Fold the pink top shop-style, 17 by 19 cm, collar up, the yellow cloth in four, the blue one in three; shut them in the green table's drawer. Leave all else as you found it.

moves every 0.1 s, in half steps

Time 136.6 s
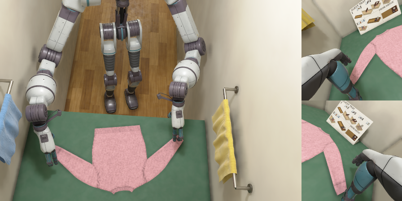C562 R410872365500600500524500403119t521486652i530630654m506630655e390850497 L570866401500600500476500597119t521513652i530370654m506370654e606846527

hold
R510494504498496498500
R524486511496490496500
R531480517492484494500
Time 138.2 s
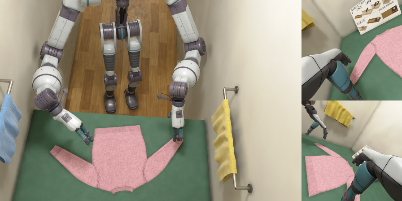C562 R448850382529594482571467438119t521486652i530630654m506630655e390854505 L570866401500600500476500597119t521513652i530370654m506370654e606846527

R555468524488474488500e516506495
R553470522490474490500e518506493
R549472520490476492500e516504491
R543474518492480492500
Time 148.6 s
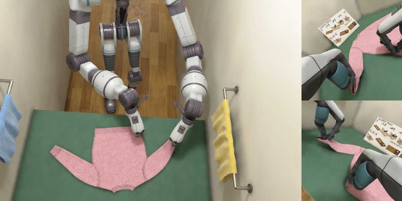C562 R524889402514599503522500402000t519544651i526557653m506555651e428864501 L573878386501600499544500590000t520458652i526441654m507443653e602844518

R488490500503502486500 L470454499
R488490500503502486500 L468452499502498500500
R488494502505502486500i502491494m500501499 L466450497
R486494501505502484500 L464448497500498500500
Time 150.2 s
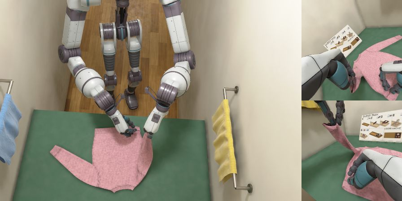C562 R514883402561579509515500401001t521543653i530565655m506564654e413865515 L533836382500600500534500594000t520458652i526441654m507443653e586838495

R486504501501500484500t501505500 L448484496500496500500e477490477
R486500499503500486500t500506500i500499500 L450484494500496500500e497478476
R488500498503500486500t500506500 L454488494500494500500e511470474
R490504500502502488500t500505500 L456492494e511472476
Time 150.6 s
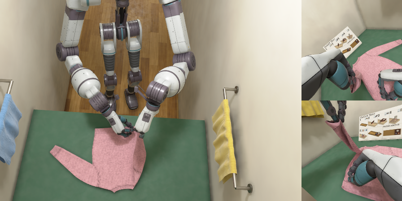C562 R512883402569572510515500401000t521549654i530565655m506564654e410865518 L522833381501600500531500595000t520458652i526441654m507443653e584833490

R490506500502502488500t501509497i499493497m500497499 L456494496500496502500e499482478
R490500500500500490500t501513495i499490496m500496498 L460492496e495482480
R492500500500500494500t501510496i499492497m500497499 L476498499e498490490
Rt501506498i500495498m500499500
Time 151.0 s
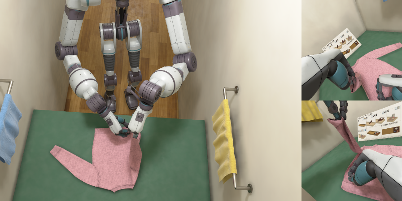C562 R510883402573568510514500401000t521551653i529564655m506562653e408865520 L515832380500600500530500596000t520458652i526441654m507443653e584830486

Rt501501500i500498499m500501501
Rt501501499
Ri500498499
hold
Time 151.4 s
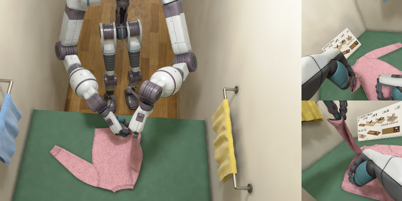C562 R510883402573568510514500401000t521550652i530565655m506563654e408865520 L515832380500600500530500595000t520458652i526441654m507443653e584830486

hold
R488496508t500502500 L486500493500498500500e504486488
R475492517500500502500t500495501i500506501m500508501 L473500487500496500500e507472478
R465490523t500479502i500518502m500521502 L465500483500496500500e493476476
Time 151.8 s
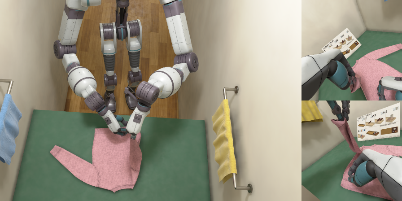C562 R507882404572568510514500401000t521547653i530568655m506567655e405865521 L512832378500600500528500596000t520458652i526441654m507443653e585827484

R461490522500500502500t501473501i501527501m500532500 L463500482500496500500
R455492524500500504500t500473500i500527500 L461504482500496500500
R451490524500500504500i500517499m500516499 L457502482500494500500
R449494526500500504500t500493499i499508499 L455504480500494500500
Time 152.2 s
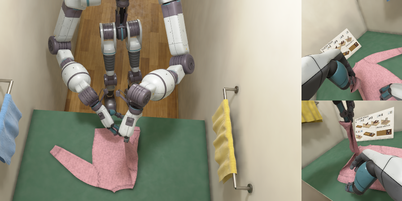C562 R497880410571570509513500401058t521518654i530597655m506597654e397862527 L503833374500600500524500597000t520458652i526441654m507443653e579825479

R449498524 L451508482500494500500
R451500520 L451508482498494500500
R455500516 L449508484498494500500
R459500512 L449512486500492500500
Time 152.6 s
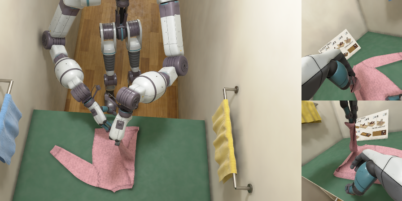C562 R487879414570570509513500401060t521518653i530598655m506598654e388859533 L492835370500600500520500598000t520458652i526441654m507443653e569824475

R468500511 L450516488500494500500
R500500500500500500500 L510496504500502500500
hold
hold
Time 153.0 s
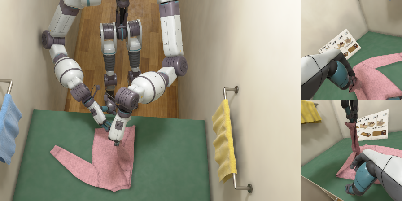C562 R487879414570571509513500401060t521518653i530598655m506598654e387859533 L492835371500600500520500598000t520458652i526441654m507443653e567824475

R498500500
hold
hold
hold
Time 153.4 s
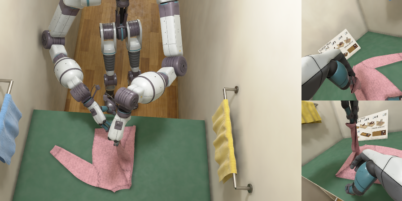C562 R487879414570571509513500401060t521518653i530598655m506598654e387859533 L492835370500600501520499598000t520458652i526441654m507443653e567824475

Re522512509
Re545522520
R500500500e557526524
Re561526520
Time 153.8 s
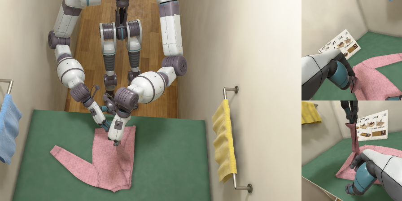C562 R486879413571570509513499401060t521518653i530598655m506598654e395862536 L492834370500600500520500598000t520458652i526441654m507443653e567824475

Re561526520
Re563524519
Re548516512
hold
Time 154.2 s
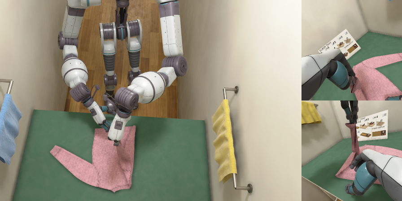C562 R487879413571570509513499401060t521518653i530598655m506598654e407867540 L492835370500600500520500598000t520458652i526441654m507443653e567824475

hold
hold
hold
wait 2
L490508500
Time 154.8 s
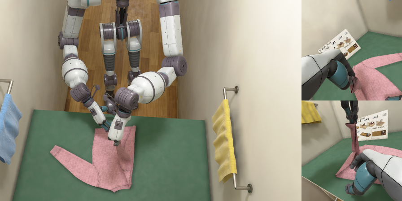C562 R487879413570570509513500401060t521518653i530598655m506598654e408867540 L492835370500600501520499598000t520458652i526441654m507443653e567824475

L478516501500498500500
L470522501500496500500
L468524501498494500500
L464526503498494500500
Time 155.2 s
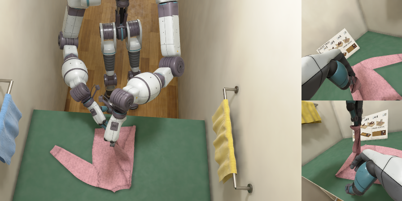C562 R487879413570570509513500401060t521518653i530598655m506598654e408867540 L486839370500600500517500599000t520458652i526441654m507443653e563826475

L462528502500494500500
L462528502500494500500
L464526501498494500500e478502499
L470522501e494490494
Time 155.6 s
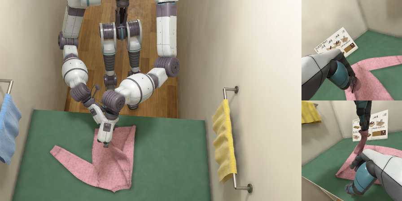C562 R487879413570570509513500401060t521518653i530598655m506598654e408867540 L478845371500600500512500599000t520458652i526441654m507443653e557828475

L478516501500498500500e506482488
L488510502500498500500e506488490
hold
hold
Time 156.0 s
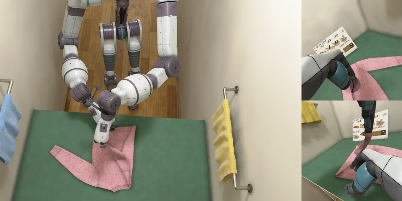C562 R487880414570570509513500401060t521518653i530598655m506598654e408867540 L475848371500600500511500599000t520458652i526441654m507443653e558825474

hold
hold
hold
hold
hold
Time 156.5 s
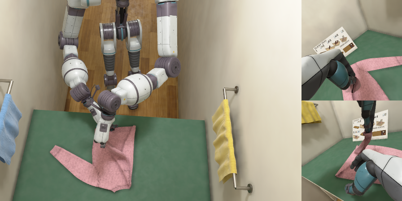C562 R487879413570570509513500401060t521518653i530598655m506598654e408867540 L475847371500600500511500599000t520458652i526441654m507443653e558825474

L514488497
L530476495
L538470494500502500500
L540470494
